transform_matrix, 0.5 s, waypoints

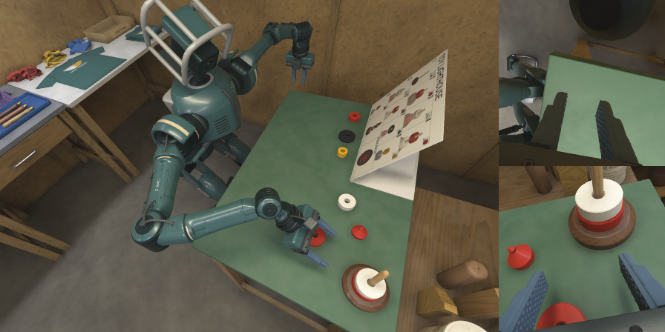R 604 -322 871, 77 2 -64, 3 -100 1, 76. L 279 351 882, -1 1 -100, 100 0 -1, 32. Base. Camera 582 -551 1506, -37 49 -79, 88 46 -13
right matrix: 0.640 0.031 0.768 0.604 0.024 -1.000 0.020 -0.322 0.768 0.005 -0.640 0.871; gripper: 0.076
left matrix: 0.003 1.000 -0.009 0.279 1.000 -0.003 0.006 0.351 0.006 -0.009 -1.000 0.882; gripper: 0.032
base: 0.000 0.000 0.000

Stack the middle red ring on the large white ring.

right matrix: 0.640 0.080 0.764 0.543 0.055 -0.997 0.059 -0.288 0.766 0.004 -0.642 0.865
